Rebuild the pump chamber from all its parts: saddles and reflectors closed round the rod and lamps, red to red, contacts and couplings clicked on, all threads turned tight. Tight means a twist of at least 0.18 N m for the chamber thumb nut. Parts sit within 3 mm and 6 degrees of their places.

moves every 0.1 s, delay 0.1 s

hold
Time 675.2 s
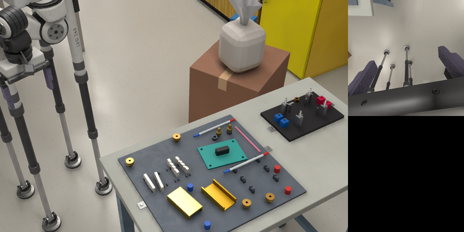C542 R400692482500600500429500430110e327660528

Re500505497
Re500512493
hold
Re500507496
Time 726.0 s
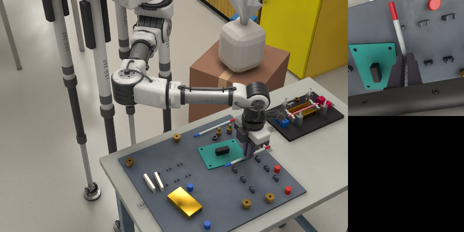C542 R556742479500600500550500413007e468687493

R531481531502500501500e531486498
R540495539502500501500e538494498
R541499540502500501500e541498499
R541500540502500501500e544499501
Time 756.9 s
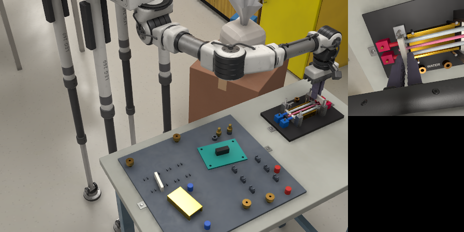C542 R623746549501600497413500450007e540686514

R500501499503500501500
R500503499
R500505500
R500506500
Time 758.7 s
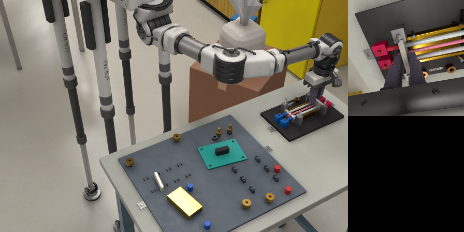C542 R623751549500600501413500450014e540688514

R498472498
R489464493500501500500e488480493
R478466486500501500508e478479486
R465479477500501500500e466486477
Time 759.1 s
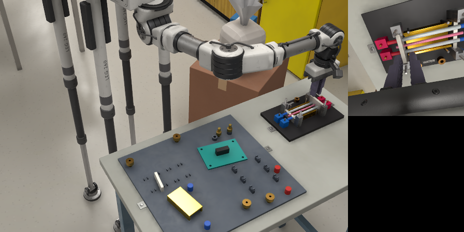C542 R619738546500600500413501451014e536681511

R456495471500501501500e456495472
R452503469501502501500e452500472
R452505469e451503475
R452504469500502500500e449502478
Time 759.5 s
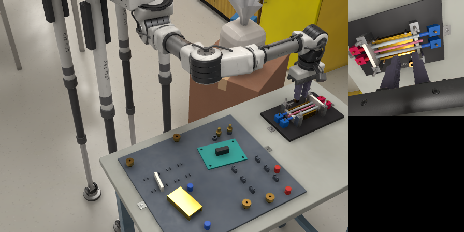C542 R601737534500600501412501453022e517680500

R451504469e446501481
R451504469500501501500e446500485
R451504468500501501500e447501489
R452504468500502501500e446503492
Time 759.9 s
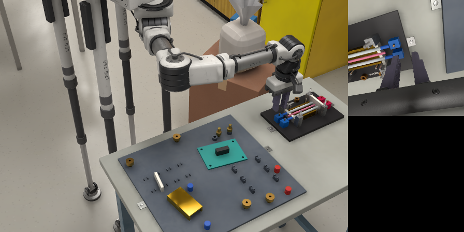C542 R581739521500600500411500454022e495681493

R452504469e445504495
R452504469e447503499
R452504469500502500500e445505502
R452504469e446506505
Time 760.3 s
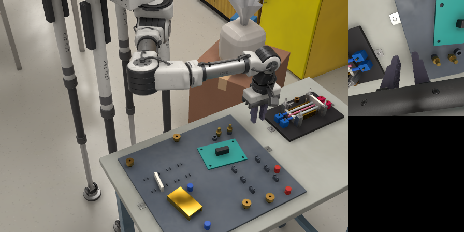C542 R561740509501600500410501456022e472683493

R451504469500502501500e448503509
R451504469e449502512
R452504469500501501500e452503514
R452504469500501500500e454505516
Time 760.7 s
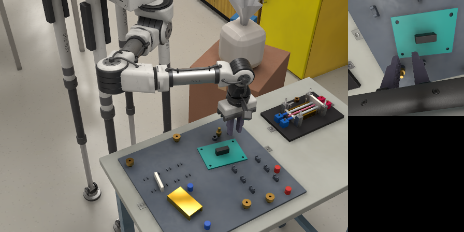C542 R541742496500600500409500458022e451684497

R452505469500502500500e456506518
R452504469e461505519
R452504468500502501500e463504520
R451504469e467505520
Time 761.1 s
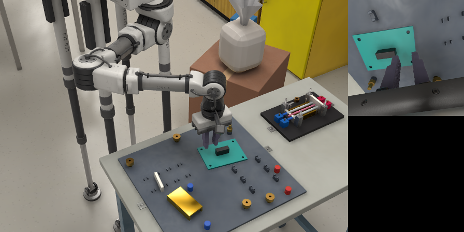C542 R522743483501600501408501460022e434686505

R451504469500502500500e469504521
R452503469e473503520
R452504469e476504519
R452504469500501501500e481503516
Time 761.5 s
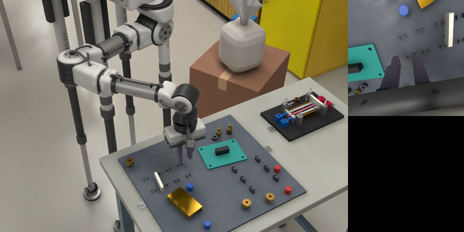C542 R502745470501600501408501461022e422688513

R455506471500502501500e484505514
R467511479e490506509
R480515488e492507507
R492511495
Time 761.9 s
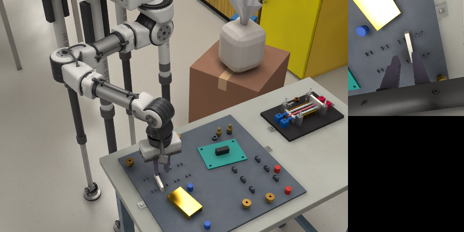C542 R488749462501600501407501463022e418691517

R498504498499501500500
R500501500
hold
R500502500
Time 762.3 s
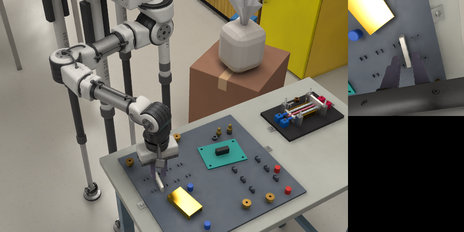C542 R487750461501600500407501464022e417691518

R501507500
R501513500
R500515500
R500514500
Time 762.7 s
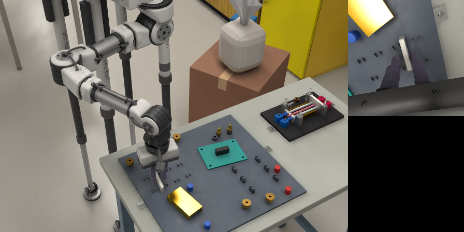C542 R487755461500600500407501464022e417694518

R500508500
hold
R500500500
R500500500500500500478
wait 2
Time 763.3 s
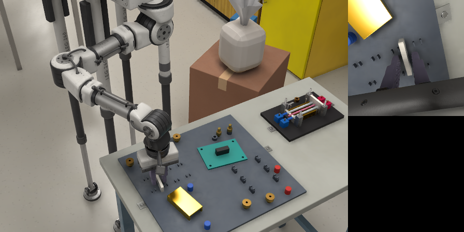C542 R487757461501600500407501464022e417695518

hold
hold
hold
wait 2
R503486502
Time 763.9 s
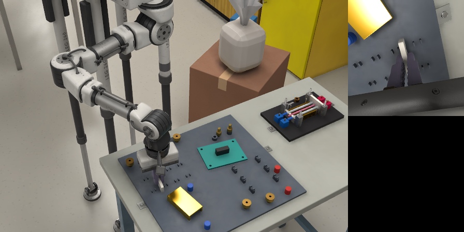C542 R487757461501600500407501464007e417695518

R508474505500499500500e501485499
R524474515e508484493
R539484525499498500500e514488488
R549492531e518496484
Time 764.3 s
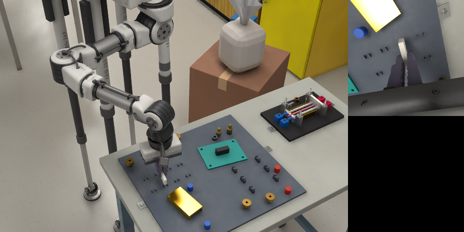C542 R494749465501600500407501463007e420690515

R551492532499498499500e522494482
R551494533500498499500e526495480
R550494532500498499500e530496479
R550493532500498499500e532495479
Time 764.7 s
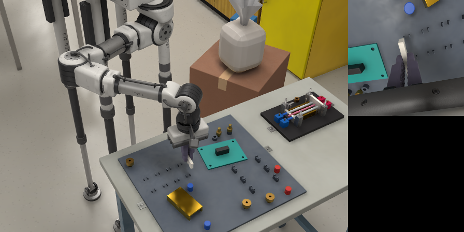C542 R514746478501600499408500460007e430688507

R550493532499498499500e536495479
R550493532e541495479
R550493532499498500500e544494480
R551493532e547494481
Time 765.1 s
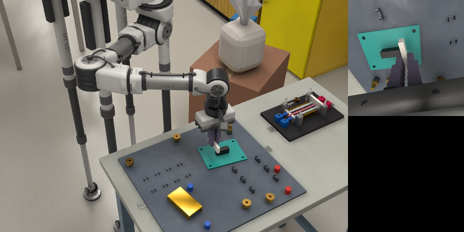C542 R534743491501600498409500458007e446685499

R551493533499498499500e549494484
R550493532e551494487
R550494532500498499500e552495490
R550493532500498499500e555492494
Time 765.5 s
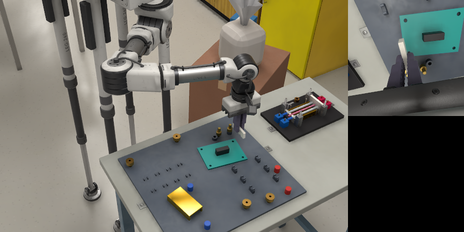C542 R555740504501600497410500456007e468683493

R550493533499498499500e556493497
R550493532499498499500e558494501
R551493532499498499500e557495504
R550494532499498499500e556495508
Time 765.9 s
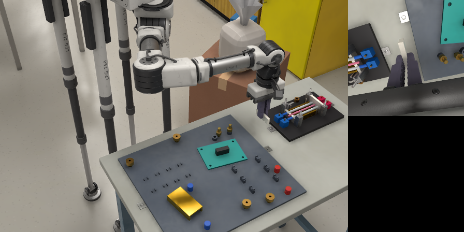C542 R575737518502600496412500453007e491680493

R549494532e556495512
R546498530499498499500e552498514
R541505526e544501514
R527515517
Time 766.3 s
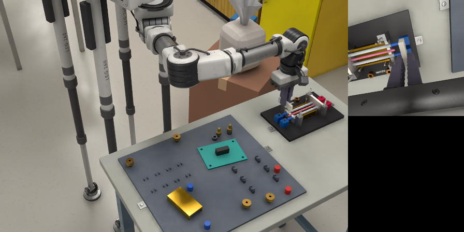C542 R595736530503600494413500451007e513679499

R513522508500499499500
R502517502
R500507500
hold
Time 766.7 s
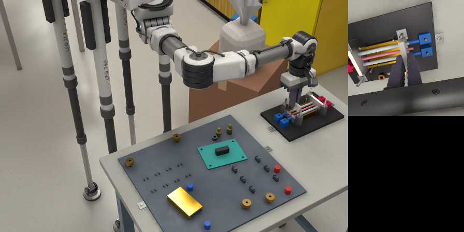C542 R600743533504600494413500450007e516682499

hold
hold
R500502500
R500504500
R500505500
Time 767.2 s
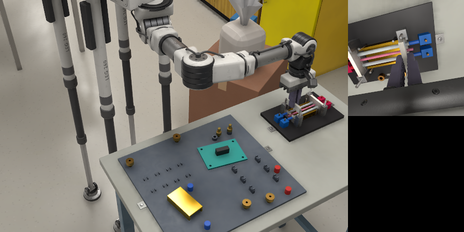C542 R600743533504600494413500450007e516683499

R499505500
hold
R498502500
R498502499
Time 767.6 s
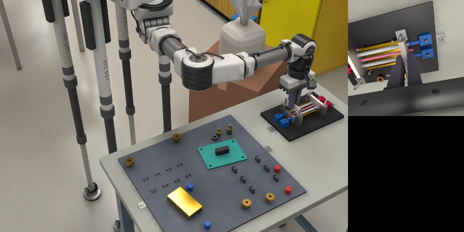C542 R600744533504600495413501450007e516683499

hold
R499501500
R499502501
R499503502
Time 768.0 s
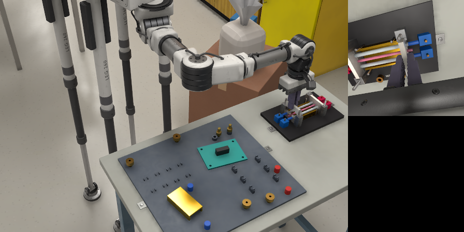C542 R600745534504600495413501450007e516684499

hold
R501502501501500501500
R502502501502500502500
R501503501503500502500
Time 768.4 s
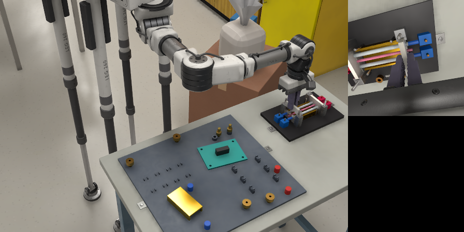C542 R600745534503600495413500451007e516684499

R500502500503500502500
R500501499503500501500
R500502499503500501500
R500504499502500501500
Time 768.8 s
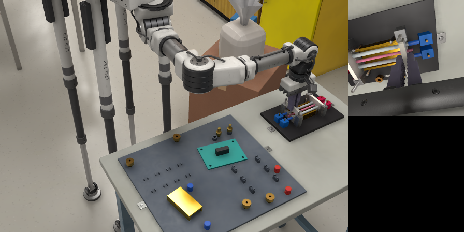C542 R600746534500600500413500450007e516686499

R500505500
R500506500
R500506500
R500506500
